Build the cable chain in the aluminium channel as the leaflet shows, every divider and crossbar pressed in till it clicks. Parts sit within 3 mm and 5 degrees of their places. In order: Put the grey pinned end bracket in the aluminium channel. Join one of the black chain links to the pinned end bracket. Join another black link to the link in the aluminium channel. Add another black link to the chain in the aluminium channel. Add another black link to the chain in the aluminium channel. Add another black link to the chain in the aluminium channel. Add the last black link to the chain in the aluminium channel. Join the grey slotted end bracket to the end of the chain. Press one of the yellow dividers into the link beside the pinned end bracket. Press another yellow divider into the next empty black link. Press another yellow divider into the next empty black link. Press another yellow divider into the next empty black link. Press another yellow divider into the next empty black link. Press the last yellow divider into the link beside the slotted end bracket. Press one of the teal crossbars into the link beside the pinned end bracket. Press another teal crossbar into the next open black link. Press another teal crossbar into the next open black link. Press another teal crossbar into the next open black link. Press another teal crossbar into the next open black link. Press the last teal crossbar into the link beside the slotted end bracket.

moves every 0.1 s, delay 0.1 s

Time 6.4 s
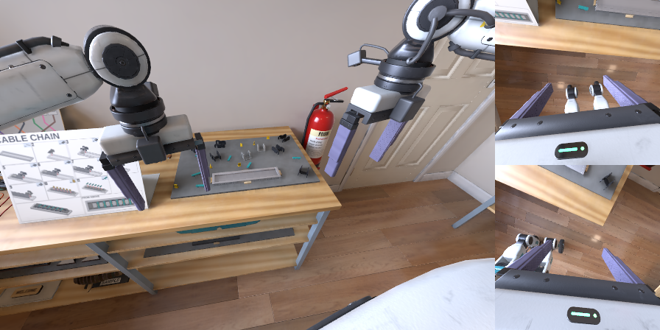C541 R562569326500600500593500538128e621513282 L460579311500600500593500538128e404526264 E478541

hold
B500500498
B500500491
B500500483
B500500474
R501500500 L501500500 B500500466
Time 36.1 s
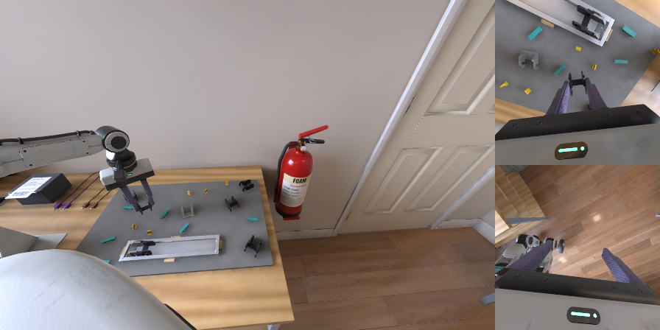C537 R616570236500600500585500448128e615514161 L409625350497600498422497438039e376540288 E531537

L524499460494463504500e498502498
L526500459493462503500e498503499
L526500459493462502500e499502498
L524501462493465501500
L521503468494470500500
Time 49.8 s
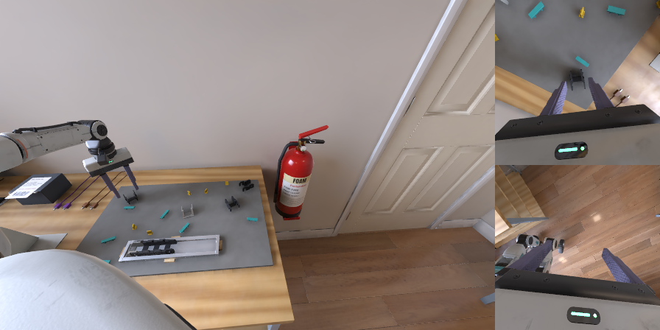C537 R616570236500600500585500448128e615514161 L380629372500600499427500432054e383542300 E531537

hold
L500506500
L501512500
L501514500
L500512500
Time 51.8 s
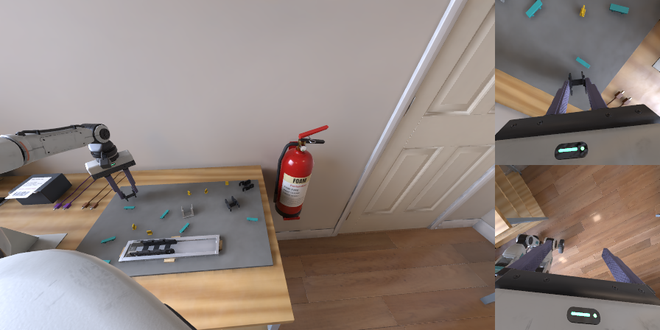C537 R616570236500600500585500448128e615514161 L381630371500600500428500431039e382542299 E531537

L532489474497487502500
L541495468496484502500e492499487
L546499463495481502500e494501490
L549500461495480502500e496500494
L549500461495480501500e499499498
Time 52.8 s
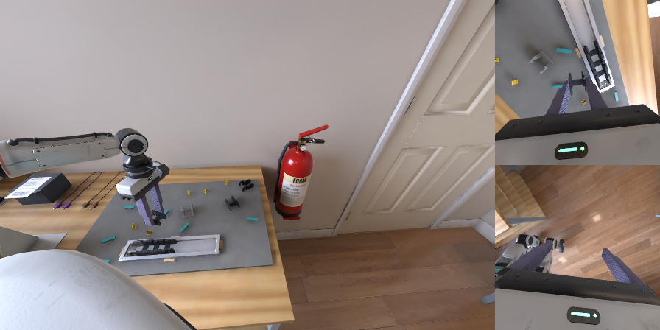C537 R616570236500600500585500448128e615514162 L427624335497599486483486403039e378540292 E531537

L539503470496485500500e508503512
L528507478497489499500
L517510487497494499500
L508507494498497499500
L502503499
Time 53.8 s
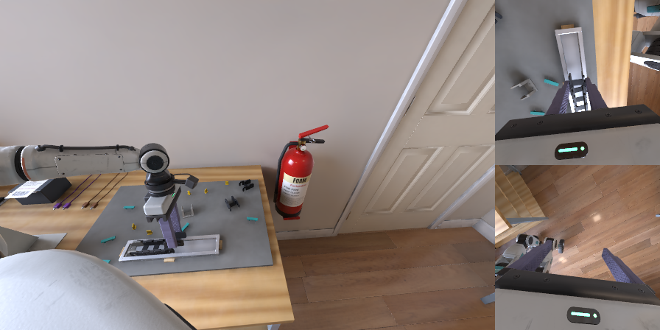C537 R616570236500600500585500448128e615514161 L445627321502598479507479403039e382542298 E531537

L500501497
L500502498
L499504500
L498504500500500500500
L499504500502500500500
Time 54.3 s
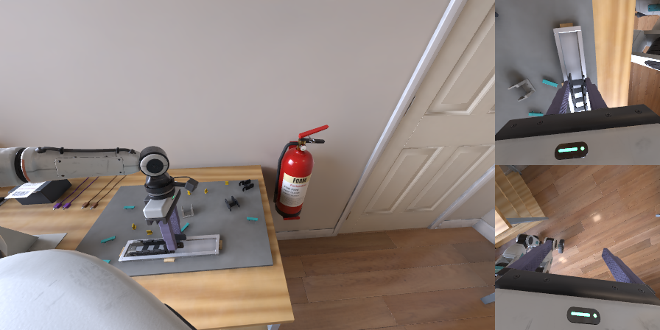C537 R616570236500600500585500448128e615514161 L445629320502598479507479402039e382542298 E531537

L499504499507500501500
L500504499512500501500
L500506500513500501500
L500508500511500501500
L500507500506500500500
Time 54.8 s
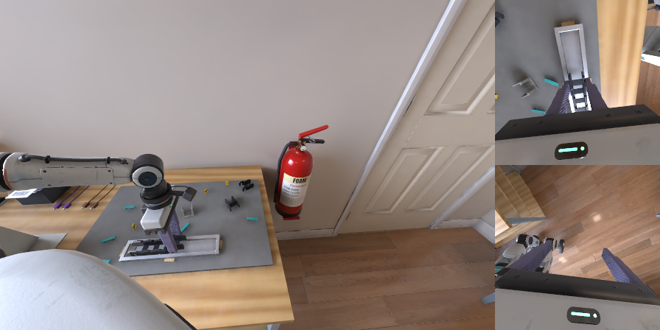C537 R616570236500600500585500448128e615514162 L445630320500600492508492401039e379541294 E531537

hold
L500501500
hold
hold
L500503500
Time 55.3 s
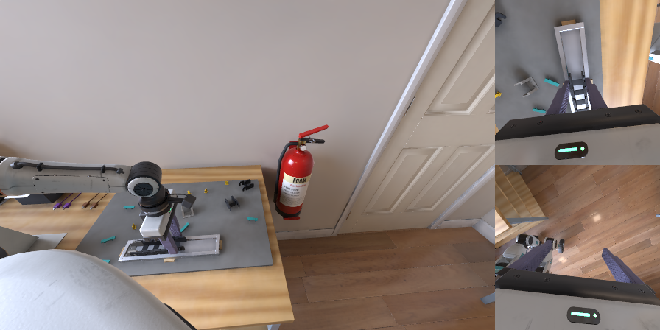C537 R616570236500600500585500448128e615514162 L445632320500600500508500400039e379541293 E531537

L500505500
L500505500
L500505500500500500510
L500503500500500500509
hold
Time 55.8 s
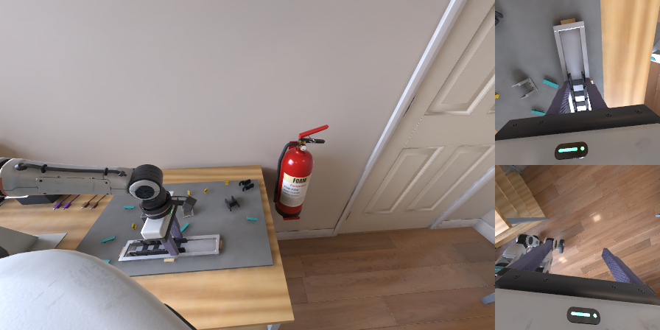C537 R616570236500600500585500448128e615514161 L445634320500600500508500400039e379541294 E531537

hold
hold
hold
L500498500
L500490500
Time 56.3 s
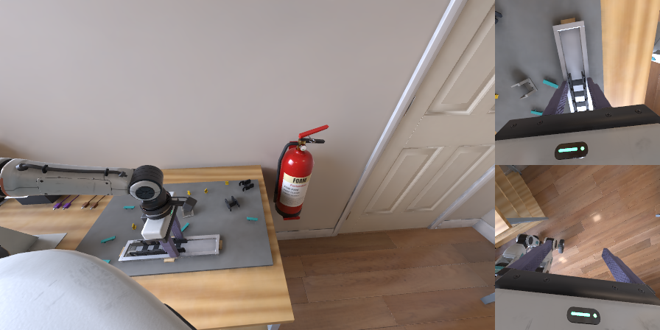C537 R616570236500600500585500448128e615514162 L445634320500600500508500400048e379541294 E531537

L501482501500499500500
L503480503500496500500
L506484506500491500506
L512491513500483500500
L517497520500475500500
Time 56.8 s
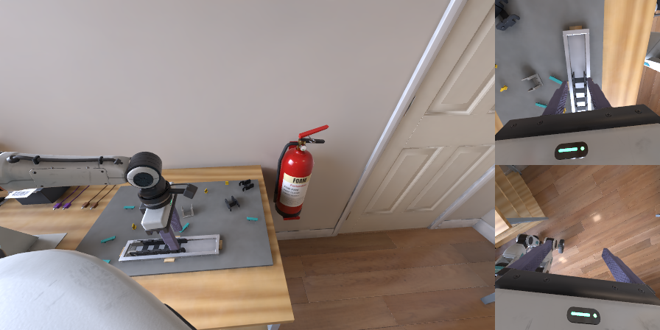C537 R616570236500600500585500448128e615514162 L446626321500600500515500401048e379541293 E531537

L522500525500468500500
L525501527500463500500e524505531
L525500528500462500500e525502530
L525500529500462500500
L526500529500462500500
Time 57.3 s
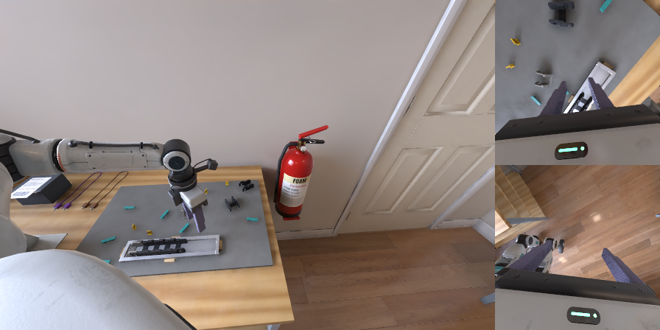C537 R616570236500600500585500448128e615514161 L459626336500600500574500433054e390543308 E531537

L526500528500462500500
L525500528501462500500
L525500528501462500500
L526500529501462499500
L525500528501462499500e529499516
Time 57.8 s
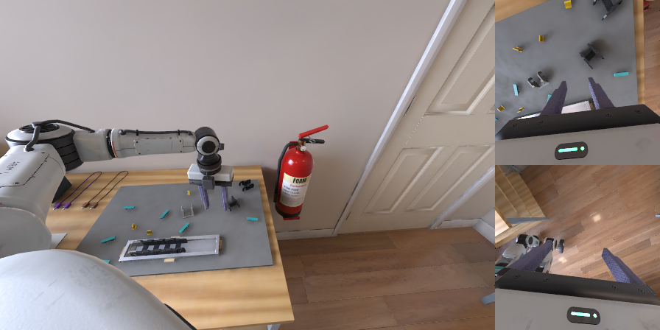C537 R616570236500600500585500448128e615514162 L474626352499600499600501500054e405546320 E531537

L523500525501466500500e527500513
L520500522501471500500e523501510
L513505515500480500500e518503507
L508508510501488500500
L504506505501494499500
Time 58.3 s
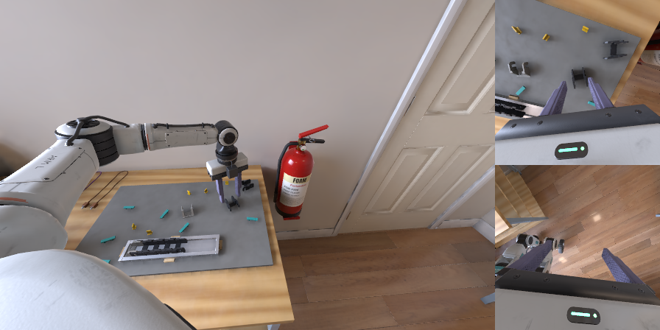C537 R616570236500600500585500448128e615514161 L483627363499600499587501549054e419546327 E531537

hold
hold
hold
L500506500
L499512500
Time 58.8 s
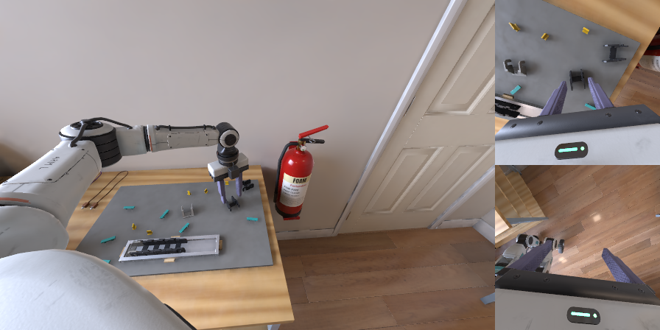C537 R616570236500600500585500448128e615514162 L485629364500600500585500553054e420547327 E531537

L499514500
L500512500
L500509499
L500506500
L500504500
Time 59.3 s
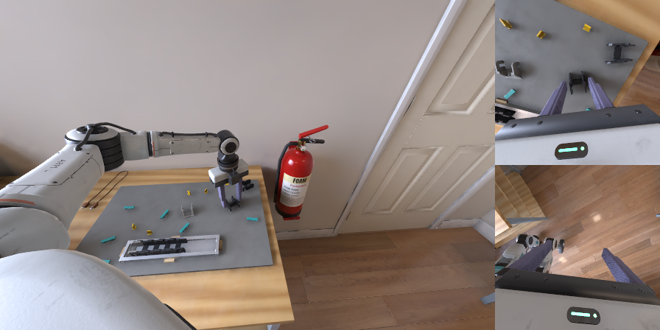C537 R616570236500600500585500448128e615514161 L484635364500600500585500553054e421550327 E531537

L500503500500500500460
L500501500500500500460
L500500500500500500460
L500500500500500500460
L500500500500500500490
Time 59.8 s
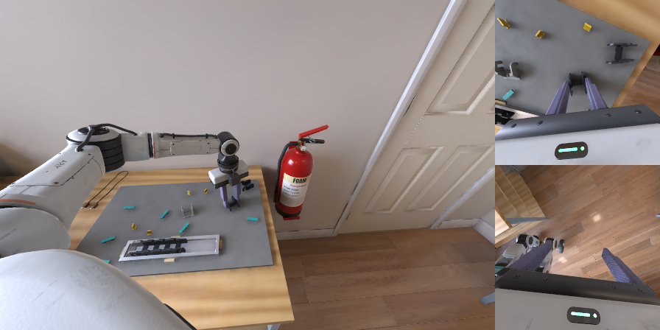C537 R616570236500600500585500448128e615514162 L484636364500600500585500553039e421551327 E531537

L500500500500500500490
L500498500500500500490
L500491500
L500483500500501500500
L498478497500504500500
L495477493500509499500
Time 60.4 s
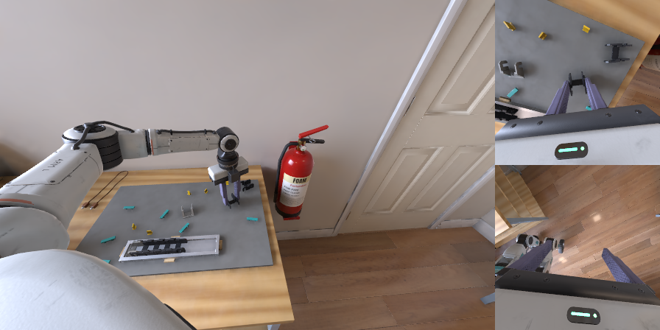C537 R616570236500600500585500448128e615514161 L484631364500600500586500552039e421549327 E531537

L491482488501518498500
L487489483501526498500
L484495478500532497500e474493488
L482499474500536497500
L482500473499537496500
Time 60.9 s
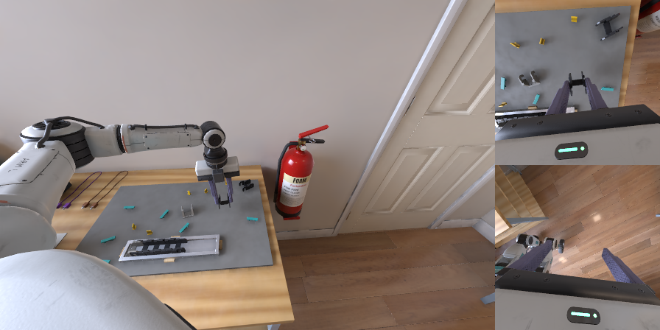C537 R616570236500600500585500448128e615514161 L478624355505600501599495509039e409545323 E531537

L481500473499538496500
L481500472498538497500
L481500472498538497500
L480500472497538497500
L480500472497538497500
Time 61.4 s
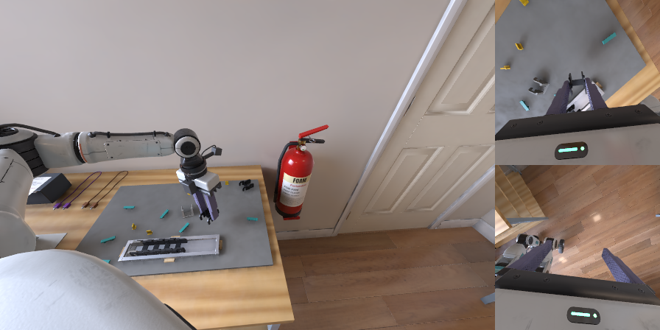C537 R616570236500600500585500448128e615514161 L468624341510599494584489447039e395544313 E531537

L480500472497538498500
L479500473496537499500
L481502475496534499500
L484505478497530499500
L488507485498521500500
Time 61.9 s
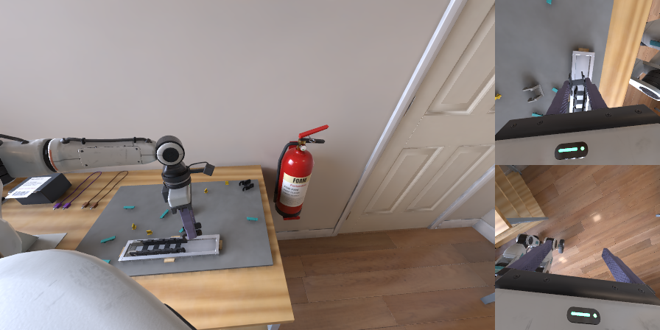C537 R616570236500600500585500448128e615514162 L457624326506598482529481406039e387543305 E531537

L493508491499512500500
L497506496499506500500
L499502499
hold
hold
L500502501
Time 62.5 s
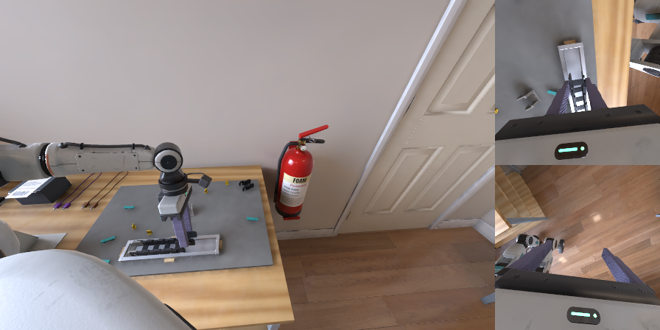C537 R616570236500600500585500448128e615514161 L454627322502598479507479403039e386544304 E531537

L500504500
L500503499
L500501498
L499502498
L498504499
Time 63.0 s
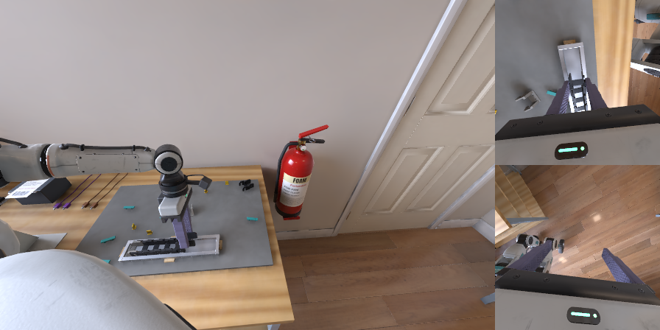C537 R616570236500600500585500448128e615514162 L454628321502598479507479402039e386544304 E531537

L498504500
L499504500502500500500
L500504500507500501500
L500504500512500501500
L500506500513500501500
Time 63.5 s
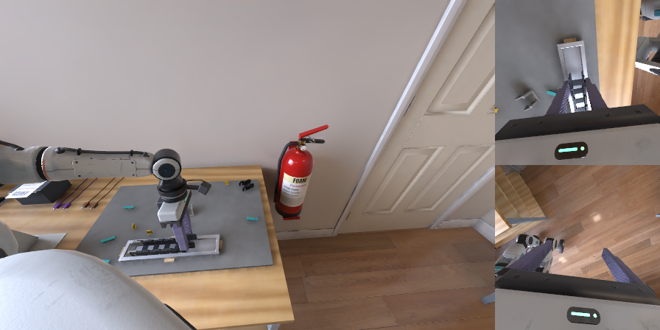C537 R616570236500600500585500448128e615514162 L453630321501599484507484402039e386544303 E531537

L501507500511500501500
L501507500506500500500
L500505500
hold
hold
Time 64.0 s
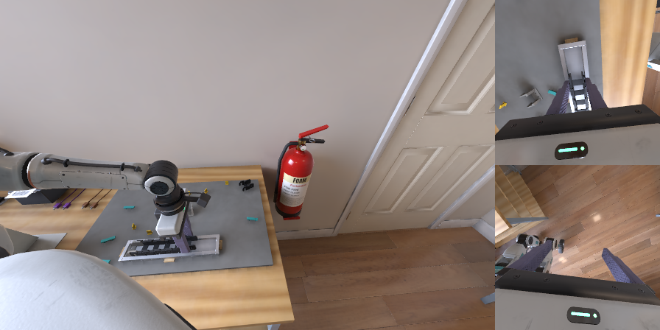C537 R616570236500600500585500448128e615514161 L453632321500600500507500400039e384543301 E531537

L500502500
L500505500
L500506500
L500505500500500500510
L500503500500500500509
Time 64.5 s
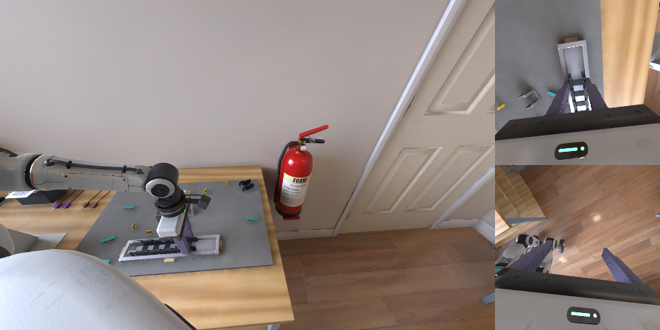C537 R616570236500600500585500448128e615514162 L453634321500600500507500400039e384544301 E531537

hold
hold
L500498500
L500490500
L501482501
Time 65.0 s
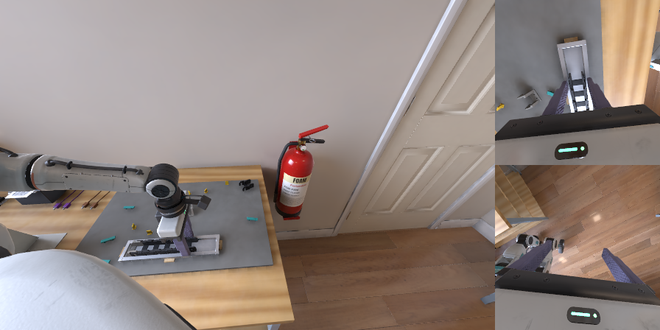C537 R616570236500600500585500448128e615514161 L453634321500600500507500400048e384544302 E531537

L504481506500499500500
L508484512500498500506
L516491524500496500500
L523497536500494500500e524503528
L529500545500493500500e533503533
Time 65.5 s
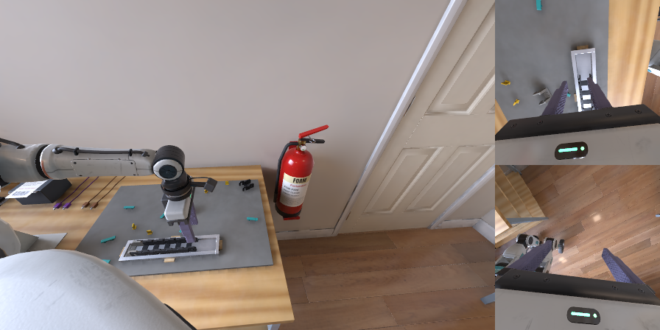C537 R616570236500600500585500448128e615514162 L457626327500600500511500401049e387544305 E531537

L533500550501492500500e539502534
L534500552501492500500
L534500553501492500500
L534501553500492500500
L534501552501492500500
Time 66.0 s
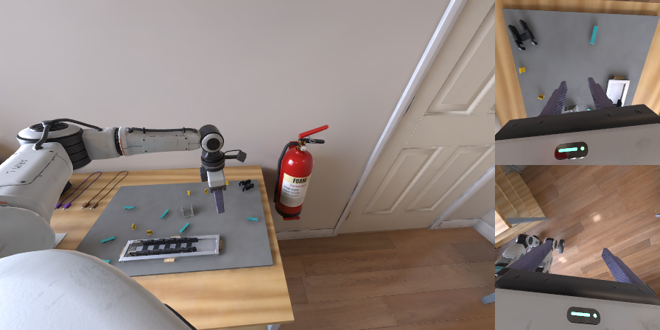C537 R616570236500600500585500448128e615514162 L477626357500600499527499404054e408546322 E531537

L534500552502492500500
L533500552501492500500
L530501547501493499500e558501511
L525502540502494500500
L518504530502495500500
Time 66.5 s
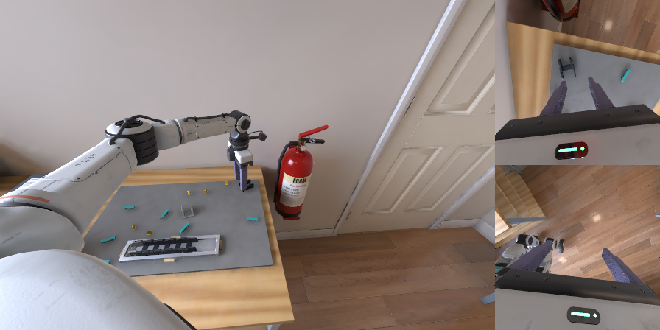C537 R616570236500600500585500448128e615514161 L493626381500600498540498408054e439548331 E531537

L511509518502497500500
L505509510
hold
hold
hold
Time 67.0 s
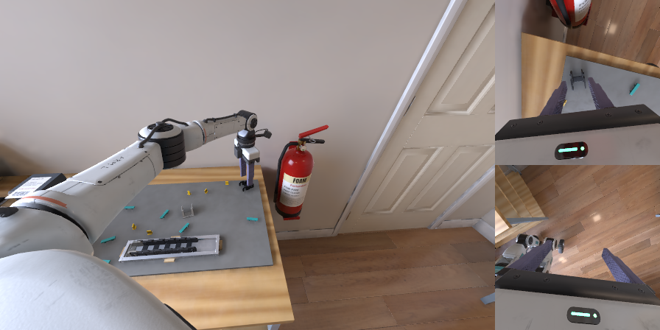C537 R616570236500600500585500448128e615514161 L499628390500600500544500410054e455550331 E531537

hold
hold
L500506499
L500512499
L500514499
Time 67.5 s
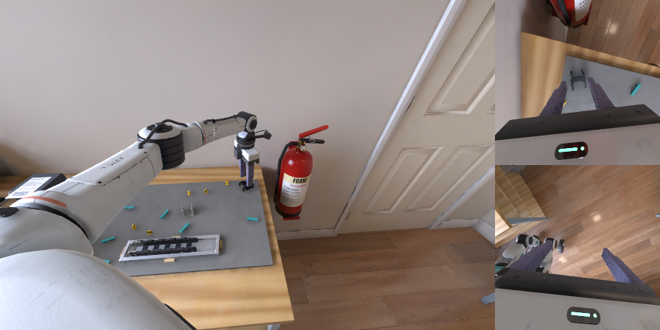C537 R616570236500600500585500448128e615514162 L499630390500600500544500410054e454551331 E531537

L500512500
L500509500
L500507500
L500504500
L500502500500499500460
